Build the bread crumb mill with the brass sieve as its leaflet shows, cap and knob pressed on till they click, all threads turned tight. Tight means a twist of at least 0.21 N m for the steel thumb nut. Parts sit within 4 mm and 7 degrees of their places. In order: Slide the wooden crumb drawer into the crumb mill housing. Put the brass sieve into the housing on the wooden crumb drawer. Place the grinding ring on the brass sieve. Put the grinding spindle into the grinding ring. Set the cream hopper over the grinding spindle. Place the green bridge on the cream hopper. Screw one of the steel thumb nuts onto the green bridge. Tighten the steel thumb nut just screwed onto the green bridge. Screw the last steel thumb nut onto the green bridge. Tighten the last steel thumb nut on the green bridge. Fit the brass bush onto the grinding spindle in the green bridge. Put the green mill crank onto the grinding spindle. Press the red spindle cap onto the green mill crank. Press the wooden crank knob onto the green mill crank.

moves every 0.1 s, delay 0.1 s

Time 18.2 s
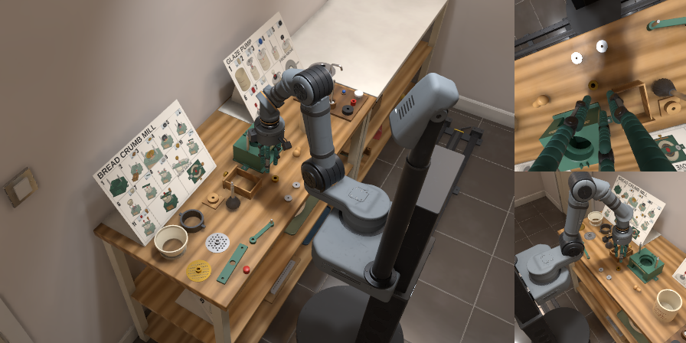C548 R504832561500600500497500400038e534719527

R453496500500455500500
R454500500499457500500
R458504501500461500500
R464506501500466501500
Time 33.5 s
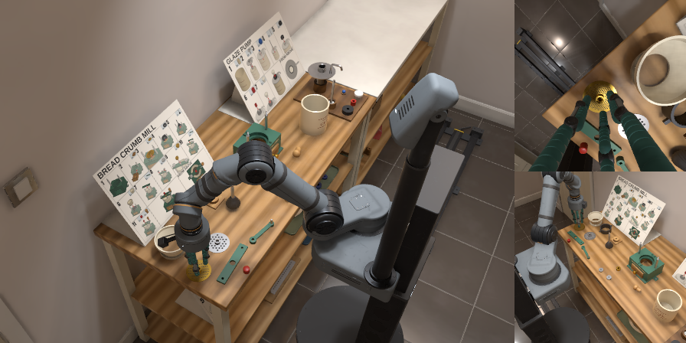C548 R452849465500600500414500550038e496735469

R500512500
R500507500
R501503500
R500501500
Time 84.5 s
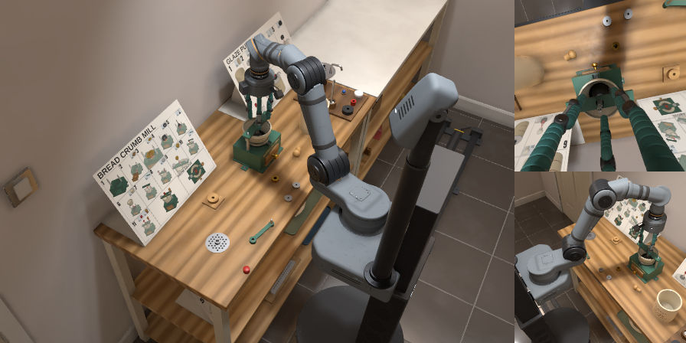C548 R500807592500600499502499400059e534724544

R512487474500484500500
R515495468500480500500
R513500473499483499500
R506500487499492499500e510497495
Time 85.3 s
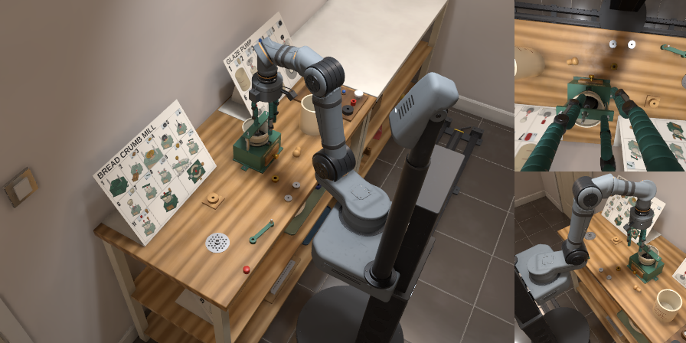C548 R506804579500600499529499404059e545719537

Re510501509
Re510502509
Re510503509
Re509503508
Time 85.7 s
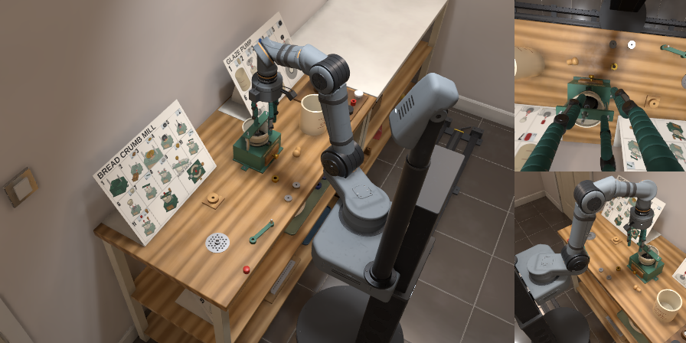C548 R506804579501600499529499404059e549720541

Re509503508
Re508503508
Re508504507
Re507505507
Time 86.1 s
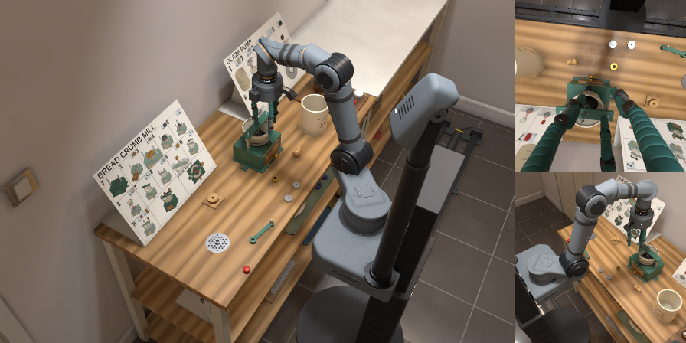C548 R506804579501600499529499404059e553722544

Re507506507
hold
R500500500e505506505
R504503490500493501488e513504499
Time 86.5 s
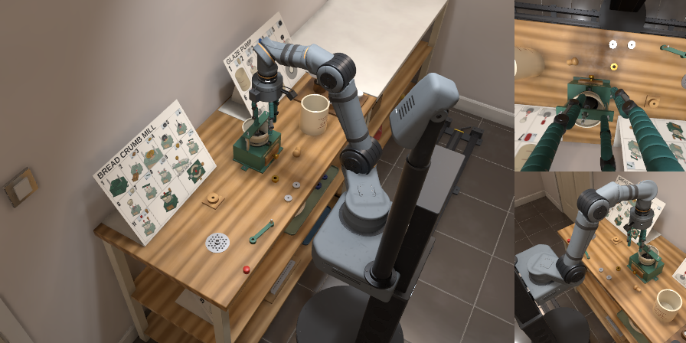C548 R506804579501600499529499404059e555724547

R514508472500482501500
R520512458500474501500
R520515455500472500500
R520520458500473499500
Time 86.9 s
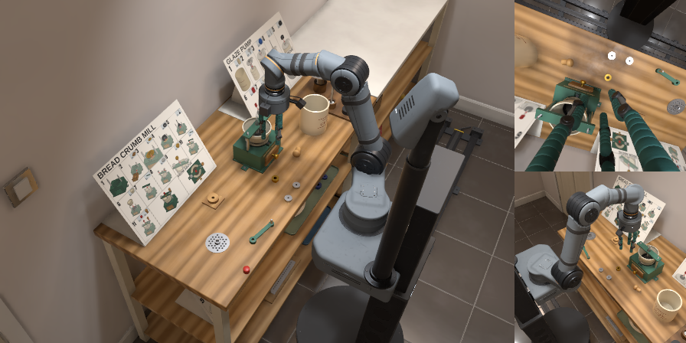C548 R513809564500600500560500420047e566721538

R519524460499474499500
R518527462499475500500
R517532464499477500500
R514535470499481500500
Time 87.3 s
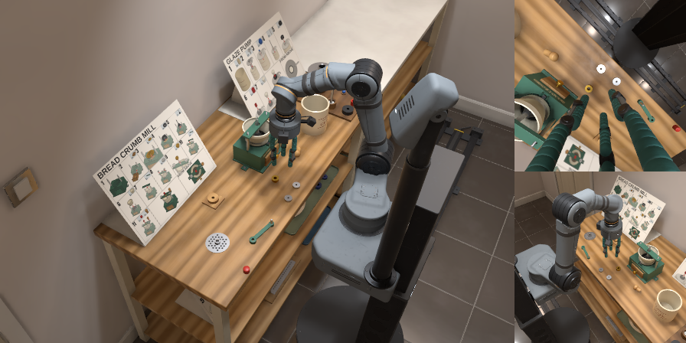C548 R521821547500600501585501448047e572719532

R510537477499485500500
R507536484499490500500
R505532489499494500500
R503527493499496500500
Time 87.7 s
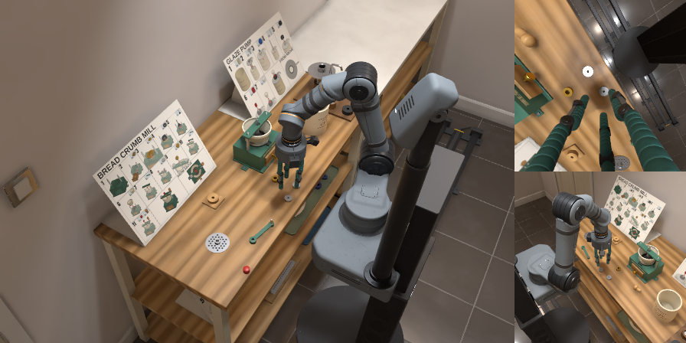C548 R525837539500600500593500464047e567721531

R502522497
R501516499
R500510499e496505500
R500505500e499503500
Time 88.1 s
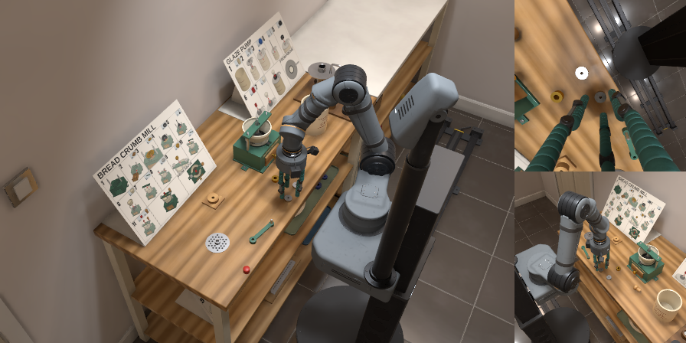C548 R525845538500600500594500465047e562724532

Re501501500
hold
hold
hold
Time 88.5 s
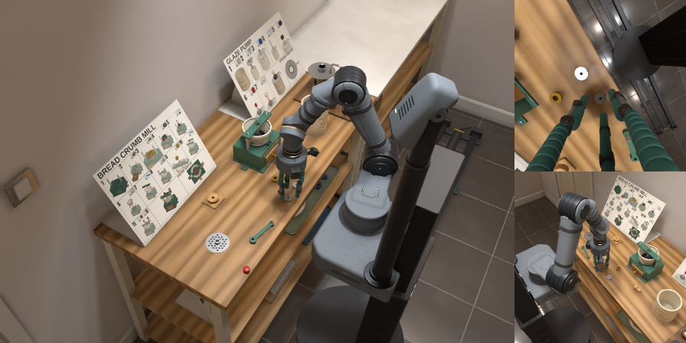C548 R526845538500600500594500465047e562724532

R499504499
R499510499
R499514499500499500500
R500515500
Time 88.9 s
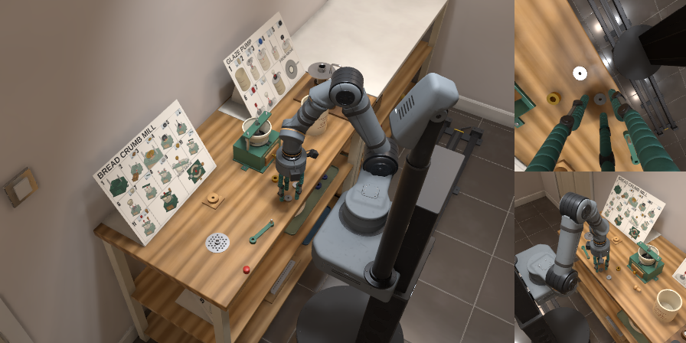C548 R525849538500600500594500465047e559726532

R500512500
R500507500
R500503500
hold
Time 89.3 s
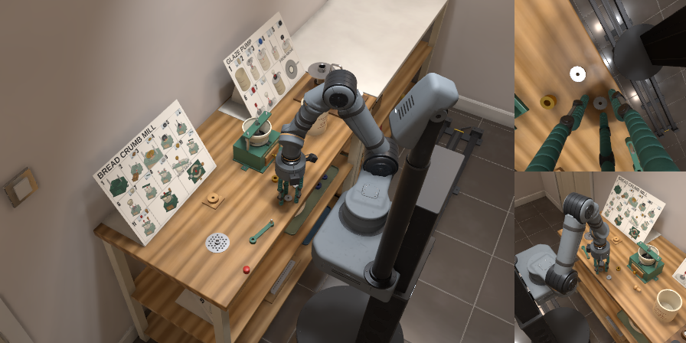C548 R525853538500600500594500466047e556728533

hold
R500500500500500500469
hold
hold
hold
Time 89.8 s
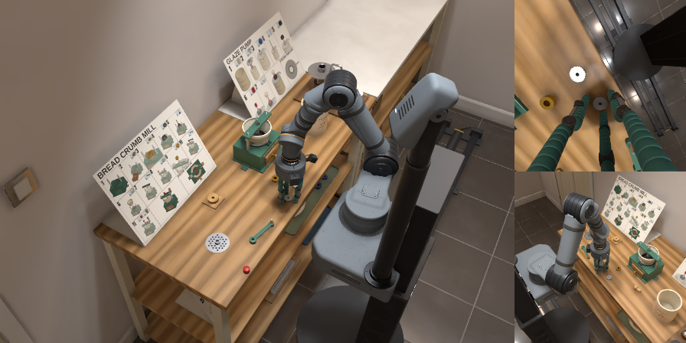C548 R525853538500600500594500465035e556728533

hold
hold
hold
hold
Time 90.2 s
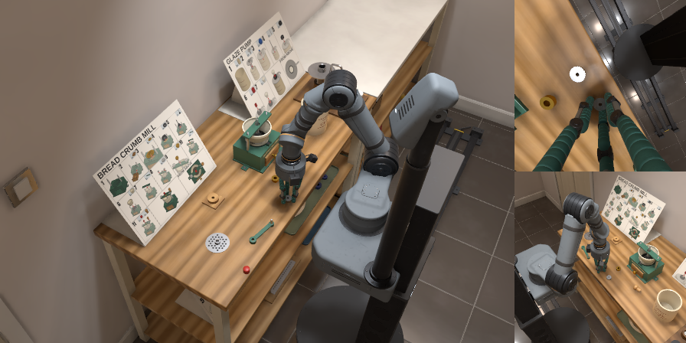C548 R525853538500600500594500466026e556728533

hold
hold
R500495500
R499489501
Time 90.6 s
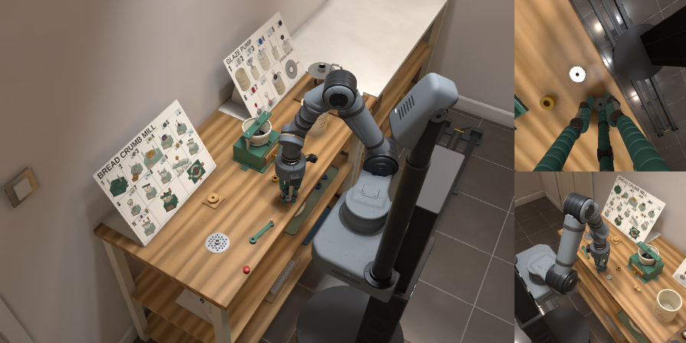C548 R525852538500600500594500466025e556727533

R495481506500499500500
R489475512500498500500
R483469519500497499500
R478466524501496499500
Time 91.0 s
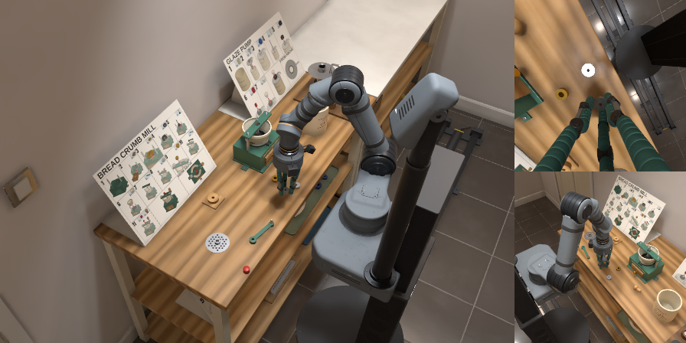C548 R521841543500600499595500468025e561724534

R475465528501495500500
R474465529501495500500
R473466530501495500500
R473467530501495499500
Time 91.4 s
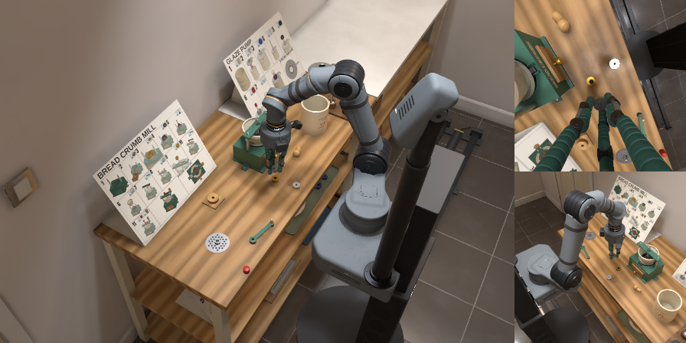C548 R509825555500600499597500476025e559723538

R473468530501495499500
R472468530501495500500
R473470529501495500500
R475474527501495500500
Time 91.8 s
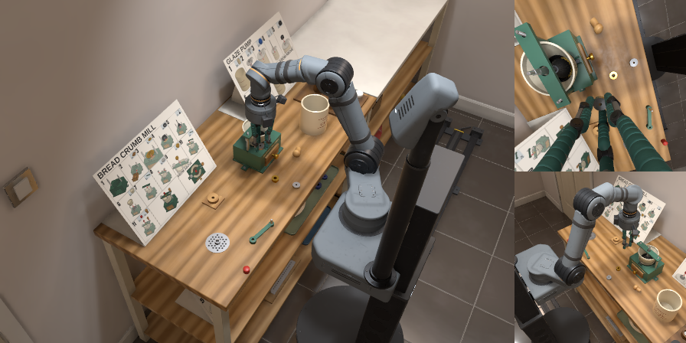C548 R496810569500600499599500484025e550724543

R477478524501496500500
R480483522501496500500
R484489518501497500500
R487495514501498500500
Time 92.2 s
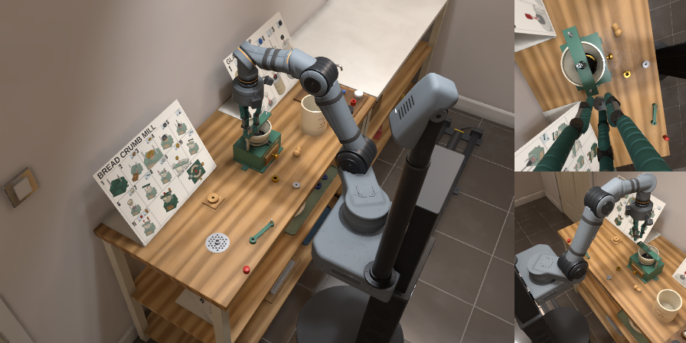C548 R489804577500600500599500489025e541728548

R492500509
R496503505500499500500
R499503502
hold
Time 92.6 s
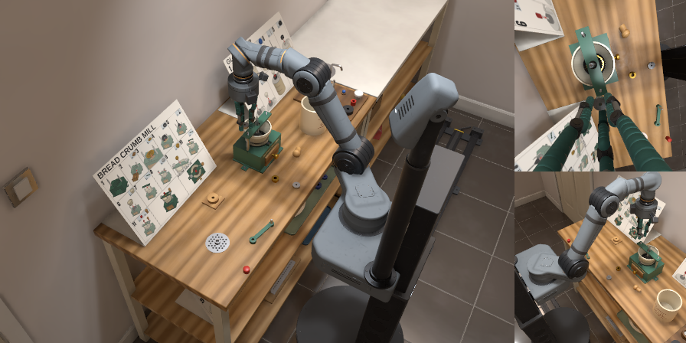C548 R487804580501600500600499491025e538730549

hold
hold
hold
R502503502
R505507504
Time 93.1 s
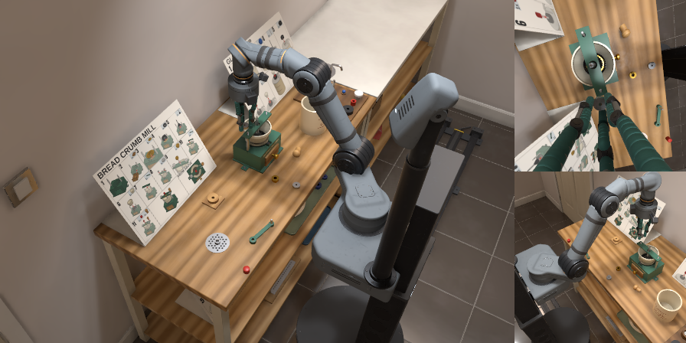C548 R487805580501600500600499491025e538730549

R506511504499500501500
R505513504
R503513502
R501511501
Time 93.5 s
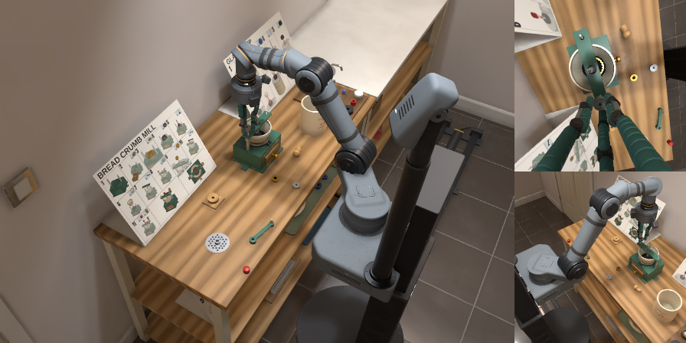C548 R489809581500600499600500491025e540730551

R500508500e501504502
R500506500500504500500e501505502
R499503499499523501500
R500502499499544500500
